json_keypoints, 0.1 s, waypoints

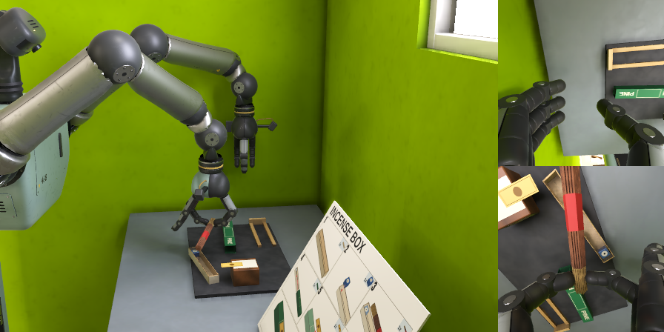R 506 29 104, -2 5 -100, -99 16 3, 10, tips 0 -16 128, 23 85 143, 0 12 129, -23 83 143. L 583 342 172, 0 0 -100, 0 -100 0, 39, tips 0 29 145, 23 -28 147, 0 -28 147, -23 -28 147. Base. Camera 613 -1276 637, -1 96 -28, 100 1 0
{"right": {"points": [508.6, 22.9, 223.5, 520.9, 26.9, 103.3, 491.3, 31.8, 104.2], "thumb": [0.0, -15.5, 128.2], "index": [23.0, 84.8, 142.6], "middle": [0.0, 12.2, 129.5], "ring": [-23.0, 82.6, 143.4]}, "left": {"points": [583.6, 342.6, 291.6, 583.4, 312.9, 171.6, 583.4, 372.1, 171.5], "thumb": [0.0, 29.4, 145.0], "index": [23.0, -27.6, 146.8], "middle": [0.0, -27.6, 146.8], "ring": [-23.0, -27.6, 146.8]}, "base": [0.0, 0.0, 0.000]}

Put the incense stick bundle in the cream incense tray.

{"right": {"points": [497.5, 22.5, 220.7, 504.3, 30.8, 100.7, 484.3, 29.5, 101.2], "thumb": [0.0, -8.1, 124.2], "index": [23.0, 89.0, 139.7], "middle": [0.0, 1.2, 124.2], "ring": [-23.0, 82.2, 143.6]}, "left": {"points": [583.3, 341.9, 291.5, 583.2, 312.3, 171.5, 583.3, 371.5, 171.5], "index": [23.0, -27.7, 146.7], "middle": [0.0, -27.7, 146.7], "ring": [-23.0, -27.7, 146.7]}}
